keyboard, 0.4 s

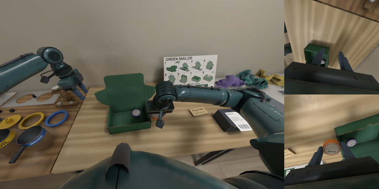R 72 410 288, -2 97 26, -100 0 -8, 57. L -310 342 371, 18 98 3, -15 0 99, 45. Base. Head -10 43. Camera 534, 0 68 73, 100 0 0

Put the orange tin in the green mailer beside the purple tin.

R> a83 f20 w14 q4 x4
